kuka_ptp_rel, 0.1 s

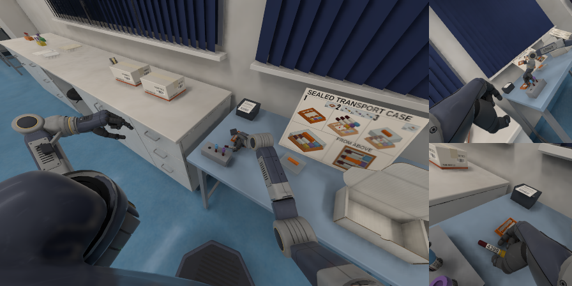R joints -18 40 -13 64 12 -61 29, 599 95 15, -5 37 -93, 99 14 0, 14, tips 16 27 124, 15 67 126, 7 44 74, -10 40 66, -22 39 60. L joints 87 51 -25 70 105 -110 -68, 362 491 206, 44 -45 -78, -54 56 -62, 23, tips 15 -20 124, 15 -73 125, 6 -43 74, -10 -41 66, -21 -39 60. Torso joints 587. Base. Head 20 48. Camera 106 29 596, 62 23 -75, 35 -94 0

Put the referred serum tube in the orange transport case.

R: PTP_REL {A1 0.00, A2 0.04, A3 0.01, A4 -0.06, A5 0.02, A6 0.01, A7 -0.01}
R: GRIP(6.9)
R: SET_thumb({thumb_x -0.1, thumb_y 2.4, thumb_z 0.0})
R: SET_index({index_x 0.1, index_y -2.5, index_z 0.0})
L: GRIP(23.2)
